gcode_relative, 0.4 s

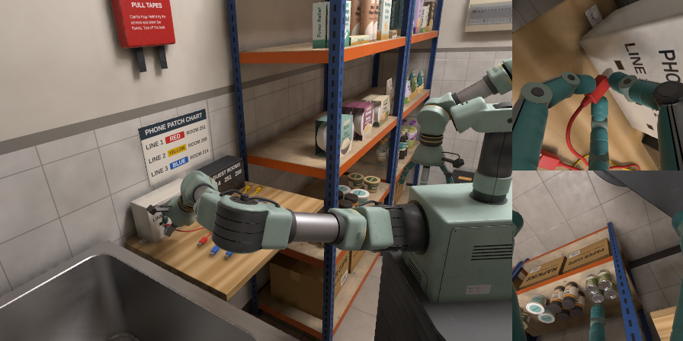R 313 -9 115, 0 0 -100, 0 100 0, 142, tips 0 -82 147, 71 41 147, -71 41 147. L 252 788 64, 43 55 -72, 39 60 69, 16, tips 0 21 147, 12 -4 144, -14 -5 145. Base. Camera -623 483 600, 92 3 -39, 1 -100 -6

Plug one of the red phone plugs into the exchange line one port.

T2 G91 G1 X6.2 Y7.2 Z0.3 A-1.0 B-1.3 C-0.7 S1.4
